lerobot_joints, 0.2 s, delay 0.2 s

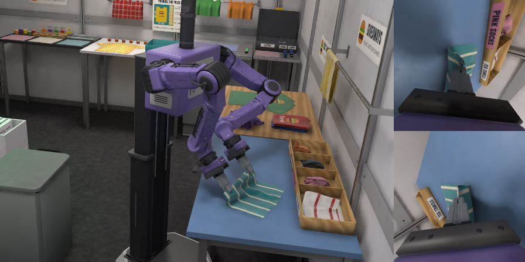R joints 110 13 14 134 -149 -78 91, 388 -196 865, 66 0 -75, -75 0 -66, 2. L joints 65 19 66 117 -131 -110 58, 387 4 867, 67 0 -74, 74 0 67, 3. Torso joints 840. Base. Camera 1006 -1599 1709, -45 81 -37, 86 50 6
{"right_j1.pos": 109.6, "right_j2.pos": 13.4, "right_j3.pos": 13.9, "right_j4.pos": 134.4, "right_j5.pos": -149.2, "right_j6.pos": -78.2, "right_j7.pos": 91.2, "right_grip.pos": 2, "left_j1.pos": 65.1, "left_j2.pos": 19.1, "left_j3.pos": 66.5, "left_j4.pos": 116.6, "left_j5.pos": -130.8, "left_j6.pos": -109.6, "left_j7.pos": 58.4, "left_grip.pos": 3, "t1.pos": 840.0, "forward.pos": 0.0, "left.pos": 0.0, "turn_left.pos": 0.0}

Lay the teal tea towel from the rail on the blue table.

{"right_j1.pos": 94.5, "right_j2.pos": 14.9, "right_j3.pos": 14.6, "right_j4.pos": 132.1, "right_j5.pos": -148.2, "right_j6.pos": -100.4, "right_j7.pos": 100.3, "right_grip.pos": 4, "left_j1.pos": 58.3, "left_j2.pos": 15.8, "left_j3.pos": 60.4, "left_j4.pos": 114.6, "left_j5.pos": -138.8, "left_j6.pos": -117.7, "left_j7.pos": 68.3, "left_grip.pos": 4, "t1.pos": 840.2, "forward.pos": 0.0, "left.pos": 0.0, "turn_left.pos": 0.0}
